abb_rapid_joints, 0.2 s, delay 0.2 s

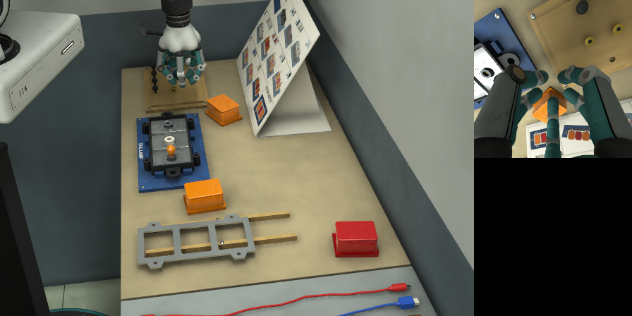R joints -65 49 101 0 30 32, 282 479 94, 0 -1 -100, 84 55 -1, 32, tips 0 -24 147, 23 -7 146, 14 20 146, -14 19 147, -23 -7 147. Torso joints 858. Base. Camera 802 -985 901, -21 80 -57, 97 23 -3
MoveAbsJ [-65.1,48.8,101.2,-0.4,30.3,32.3], vmax, fine, tool0;
g_MoveTo 32.2;
Set_thumb [0.0,-24.2,146.7];
Set_index [22.9,-7.1,146.1];
Set_middle [14.3,19.6,146.3];
Set_ring [-13.8,19.4,146.6];
Set_little [-22.8,-7.4,146.7];
Set_torso [857.8];
Set_base [0.0,0.0,0.0];

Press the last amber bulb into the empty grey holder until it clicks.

MoveAbsJ [-70.5,58.2,82.3,-0.2,39.2,28.9], vmax, fine, tool0;
g_MoveTo 32.1;
Set_thumb [0.0,-24.3,146.7];
Set_index [23.1,-7.1,146.1];
Set_middle [14.3,19.7,146.2];
Set_ring [-13.9,19.4,146.6];
Set_little [-22.5,-7.8,146.6];
